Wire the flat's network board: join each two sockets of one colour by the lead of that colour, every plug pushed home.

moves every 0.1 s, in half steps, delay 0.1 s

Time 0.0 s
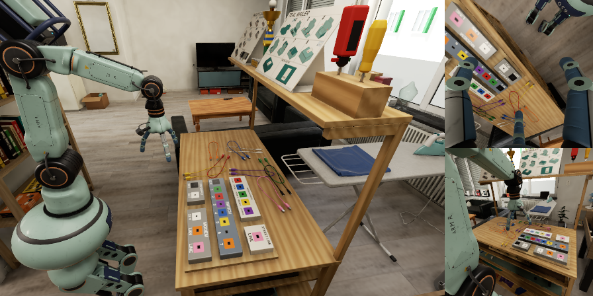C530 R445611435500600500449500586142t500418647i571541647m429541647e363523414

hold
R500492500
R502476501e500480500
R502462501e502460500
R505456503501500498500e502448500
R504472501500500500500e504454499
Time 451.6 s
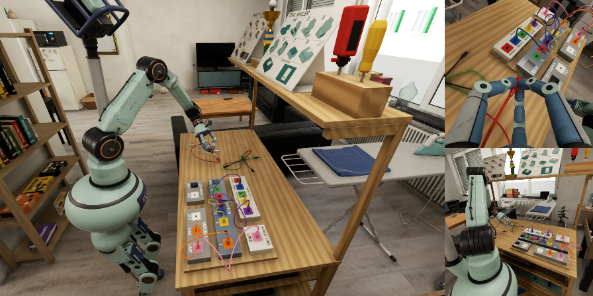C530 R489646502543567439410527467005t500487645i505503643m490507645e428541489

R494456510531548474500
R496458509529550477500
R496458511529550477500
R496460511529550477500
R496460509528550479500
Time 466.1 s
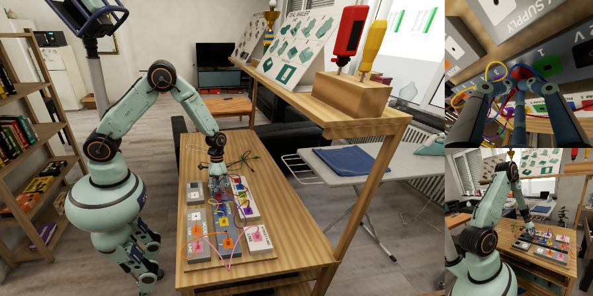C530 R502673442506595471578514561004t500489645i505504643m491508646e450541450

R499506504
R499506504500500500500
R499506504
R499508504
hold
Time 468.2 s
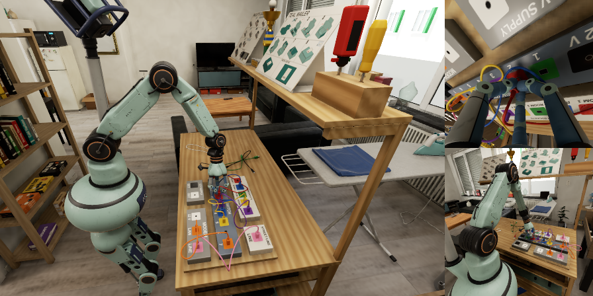C530 R502675444506595470578514561002t500490645i503502641m491509645e451542452

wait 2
R501516496
R500518498
R500520498
hold
R501518496
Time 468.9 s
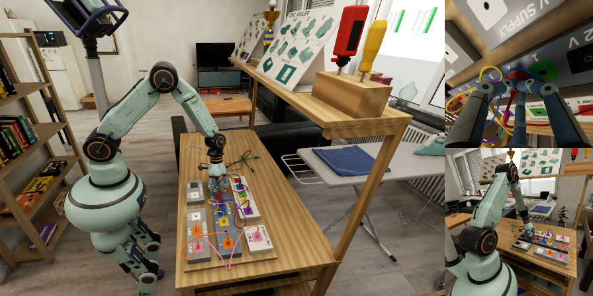C530 R502676444506595470578514561001t500490645i502502641m491509645e451543452

R501520496
hold
hold
hold
hold
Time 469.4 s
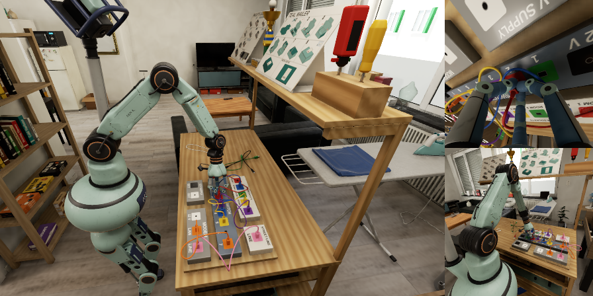C530 R502677444506595470578514561001t500490645i502502641m491509645e452543452

R502502500500500500500t500524484
R501504498t500520487i483489485m526481478
R501508496502498501500t500507495i496497496m512489491
R501504496t500492501i513506504m494499500
R501500496t500488502i518509506m489503501
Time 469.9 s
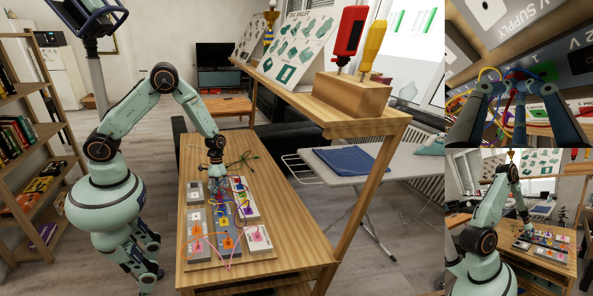C530 R502677444506596471578514561004t500487645i504502641m491509645e452543452

R500490498t500488502i519511506m487503502
R500478500t500493501i510506503
R498464500t500498501i503502501m497501501
R500454500t500501500
R500442500m501500500
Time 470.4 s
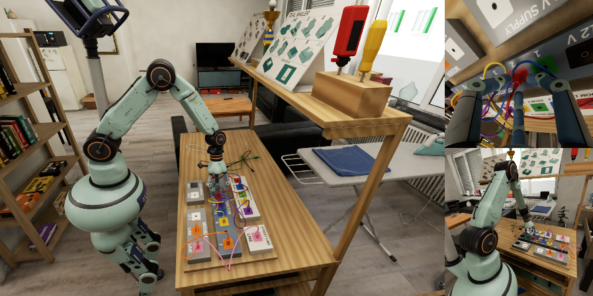C530 R502669444506596471578514562031t500476647i520511647m479512647e447538450

R500436498
R498432500
R498432500
R500436500
R500444500
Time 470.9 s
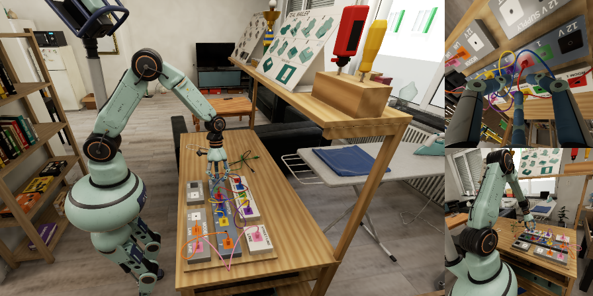C530 R502651443506596471578514562030t500477647i520511647m480512647e437529448

R502452500
R500462500
R500474500
R500484500
hold
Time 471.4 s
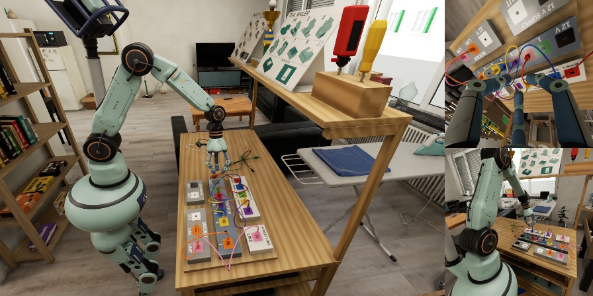C530 R502642443506596471578514562030t500477647i520511647m480512647e432526447

hold
hold
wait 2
B500503500
B500509500
B500516499
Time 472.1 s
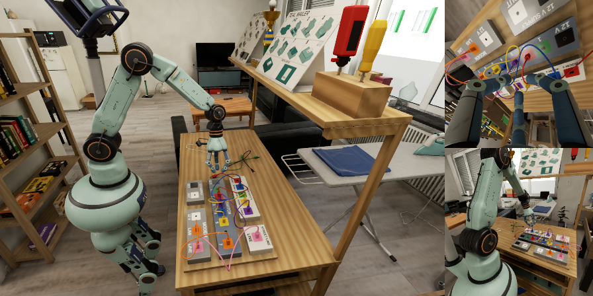C530 R502641444506596471578514562030t500477647i520511647m480512647e431526449

B500521499
B500526499
B500530499
B500533499
B500534499
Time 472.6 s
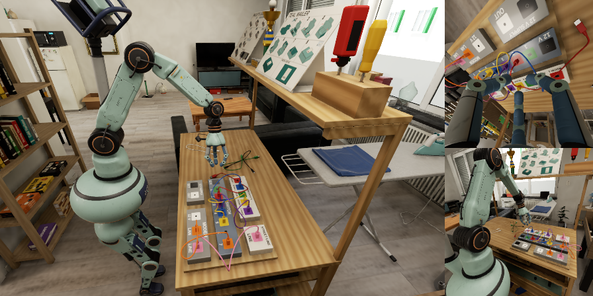C530 R499641459506596471578514561030t500477647i520511647m480512647e429526463

B500535499
B500534499
B500531499
B500528499
B500524500
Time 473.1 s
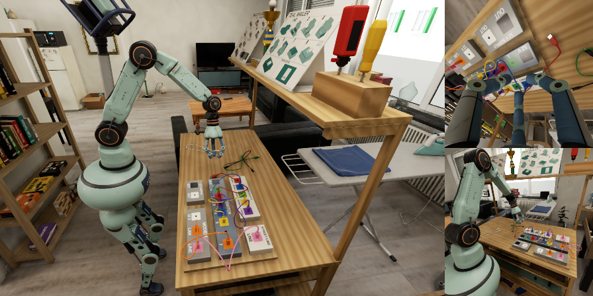C530 R496641476506596471578514561030t500477647i520511647m480512647e426526480

B500520500
B500514500
B500507499
hold
hold
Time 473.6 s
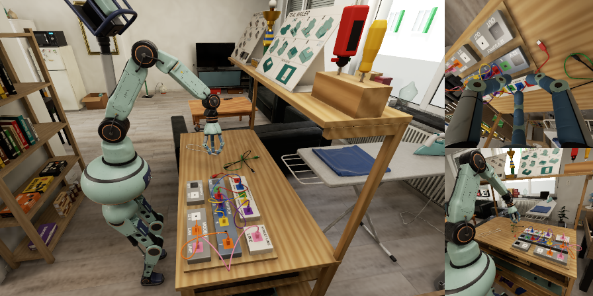C530 R495641482506596471578514561030t500477647i520511647m480512647e425526487

hold
hold
hold
R510504508499490506500
R518510514497480513500
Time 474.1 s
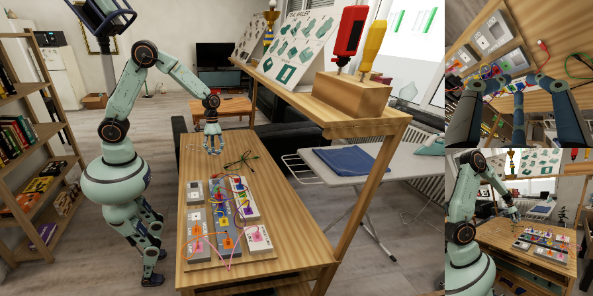C530 R496642482505596471576515563030t500477647i520511647m480512647e426527487

R525512521497470521500
R530510524498462527500
R531510526499456531500
R531512526502452534500
R528516524504452536500
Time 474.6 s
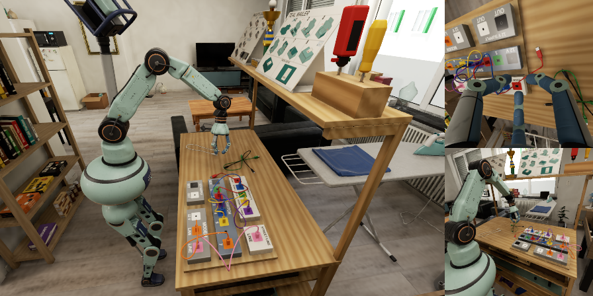C530 R503645489491595469543532585030t500477647i520511647m480512647e438536491

R525520521507452537500
R521522518511454539500
R518526514513454538500
R515528513515454538500
R513530511519456539500
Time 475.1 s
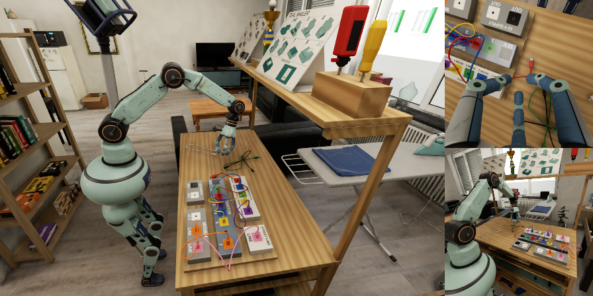C530 R508652494468590470485527595030t500477647i520511647m480512647e452552495

R510532508522458540500
R510534506524460540500
R507536504527460537500
R503538503531462536500
R502538501530464534500
